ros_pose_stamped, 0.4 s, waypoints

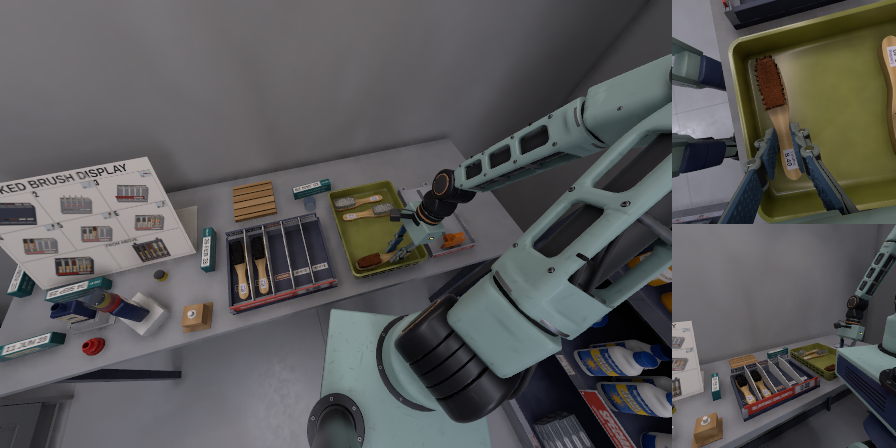R 318 5 34, -12 26 -96, 91 41 -1, 21. Base. Camera -12 142 695, 53 6 -85, 11 -99 0
pose: {position: {x: 0.3177, y: 0.0048, z: 0.0340}, orientation: {x: -0.538, y: -0.830, z: -0.077, w: 0.125}}
gripper: {position: 0.0206}
base: {forward: 0.0000, left: 0.0000, turn_left: 0.000}

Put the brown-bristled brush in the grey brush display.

pose: {position: {x: 0.3219, y: 0.0118, z: 0.0855}, orientation: {x: -0.550, y: -0.823, z: -0.079, w: 0.122}}
gripper: {position: 0.0148}
